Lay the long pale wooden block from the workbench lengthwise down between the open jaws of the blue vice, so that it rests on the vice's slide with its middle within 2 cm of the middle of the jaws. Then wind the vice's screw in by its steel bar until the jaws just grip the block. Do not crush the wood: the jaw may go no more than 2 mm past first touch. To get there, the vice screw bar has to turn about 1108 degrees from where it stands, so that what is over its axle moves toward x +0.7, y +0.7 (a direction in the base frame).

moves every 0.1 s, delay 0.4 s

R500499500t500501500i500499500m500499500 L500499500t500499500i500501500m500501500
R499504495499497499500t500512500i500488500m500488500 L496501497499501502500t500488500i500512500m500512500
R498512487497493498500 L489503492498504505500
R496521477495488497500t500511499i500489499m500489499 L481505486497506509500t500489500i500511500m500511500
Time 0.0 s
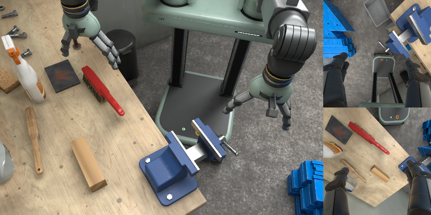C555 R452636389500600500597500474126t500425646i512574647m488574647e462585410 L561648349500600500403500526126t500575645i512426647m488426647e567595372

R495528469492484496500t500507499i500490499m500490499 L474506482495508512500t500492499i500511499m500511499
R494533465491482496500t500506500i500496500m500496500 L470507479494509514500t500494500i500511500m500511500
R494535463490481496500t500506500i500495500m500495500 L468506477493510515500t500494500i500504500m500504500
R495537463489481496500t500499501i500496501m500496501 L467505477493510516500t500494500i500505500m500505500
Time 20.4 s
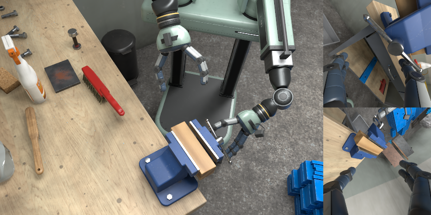C555 R514643372523569432590458488100t500441646i512558647m488558647e504610437 L550708364419544462444422528121t500563650i512426647m488426647e599673411

R500500500 L528521462501490496500t500501499
L523534470502492493500t500496502
L516544483504494491500t500492504
L508550496505497490500t500488506
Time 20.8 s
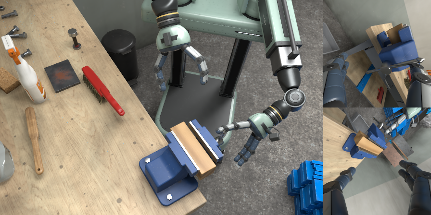C555 R514643372523569432590458488100t500441646i512558647m488558647e504610437 L557700351421539453445421526126t500584641i512426647m488426647e603668405

L497549511505501491500t500484508
L488545524505505491500t500482509
L479534535504509493500t500483508
L473521542503511496500t500484507
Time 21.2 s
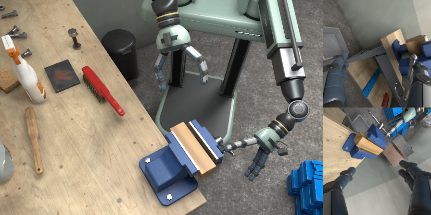C555 R514643373523569432590458488100t500441646i512558647m488558647e504610437 L564710342428546447438424519126t500589638i512426647m488426647e606673398

R500499500 L470503544502512499500t500487505
L469487542501511503500
L472470535499509506500t500501500
L477459526497507508500t500507498
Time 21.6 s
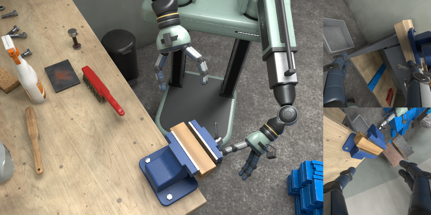C555 R514643372523569432590458488100t500441646i512558647m488558647e504610437 L560724349430554454433428518126t500575645i512426647m488426647e603681400

L485451513496504509500t500512496
L494447499496501510500t500516495
L504450484496497509500t500519493
L512456472496494508500t500521492
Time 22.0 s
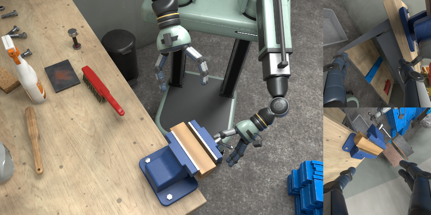C555 R514643372523569432590458488100t500441646i512558647m488558647e504610437 L550718363422551462439425524116t500559651i512426647m488426647e598677409

L520469462496491505500t500519492
L526484456497490503500t500513494
L529502456499489499500
L528517460501490496500t500502499
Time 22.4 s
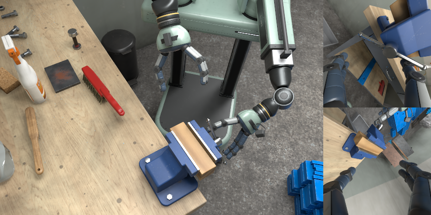C555 R514643372523569432590458488100t500441646i512558647m488558647e504610437 L549705361419542460445421527125t500568648i512426647m488426647e599671410

L524528469502491494500t500497501
L518535479503494493500t500493503
L511536490503496493500t500490505
L505533498503498494500t500487507
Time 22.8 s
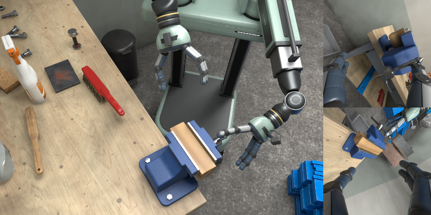C555 R514643372523569432590458488100t500441646i512558647m488558647e504610437 L557700348423540451444421525126t500586640i512426647m488426647e603668403

L501527503503500495500t500485508
L498521506502501496500t500485507
L499513505501501497500t500487506
Lt500488505
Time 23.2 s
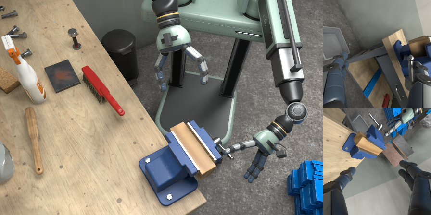C555 R514643372523569432590458488100t500441646i512558647m488558647e504610437 L563711341429546447437425519126t500586640i512426647m488426647e605674397

Lt500488505
Lt500487505
L500502501t500486505
Lt500486505
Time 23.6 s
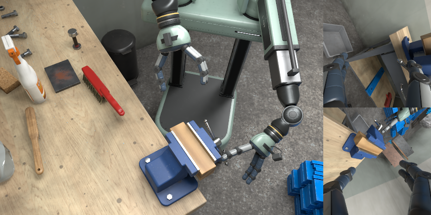C555 R514643372523569432590458488100t500441646i512558647m488558647e504610437 L563717342430550448435426517126t500579644i512426647m488426647e604678397

L501498500499501499500t500485505
L504491499498500500500
L511486501498500501500
L521485505498499501500
L531488507498498501500t500497501
L541492506498496501500t500507498
